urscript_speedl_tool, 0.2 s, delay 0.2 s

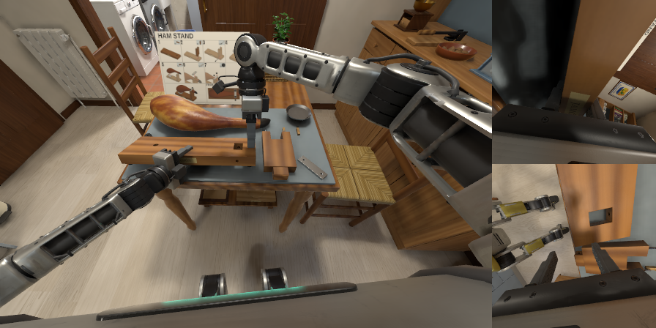R 14 345 358, 0 95 -31, -1 31 95, 66. L -191 438 371, 36 32 88, 1 -94 34, 36. Base. Head -5 53. Camera 1267, 0 80 60, 100 0 0

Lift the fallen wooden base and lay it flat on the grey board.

speedl(in_tool([0.017, 0.011, 0.081, 0.00, 0.00, 0.00]), a=5) # right
rq_move(102) # right
speedl(in_tool([0.000, 0.000, 0.000, 0.00, 0.00, 0.00]), a=5) # left
rq_move(255) # left
set_base([0.000, 0.000, 0.00])
set_head([0.00, 0.00])
